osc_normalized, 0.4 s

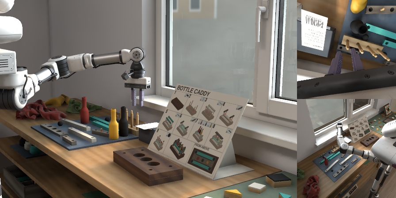R 810 -6 155, -1 0 -100, -50 87 1, 24. Base. Camera -245 -1674 538, 55 82 -18, 83 -56 0

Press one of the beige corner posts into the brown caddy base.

[0.003, 0.013, -0.093, 0.000, 0.000, 0.000, 0.56, 0.000, 0.000, 0.000]
